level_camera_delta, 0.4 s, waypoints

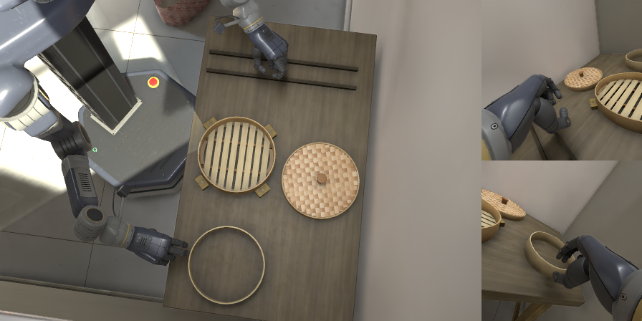R -182 1372 78, 47 88 -11, 82 -47 -33, 27, tips 15 24 124, 24 66 125, 6 67 125, -10 40 66, -21 39 59. L 67 1326 533, 8 86 -50, -77 37 52, 12, tips 17 -28 106, 18 -66 108, 6 -44 74, -10 -40 66, -21 -39 59. Base. Camera 1463, -1 98 22, 100 1 0

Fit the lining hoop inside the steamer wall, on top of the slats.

R537511492492506500498t499502500i500501500m500500501r500500500l501499500 L500500500500500500501t500500500i500500500m500500500r500500500l500500500 B500500500
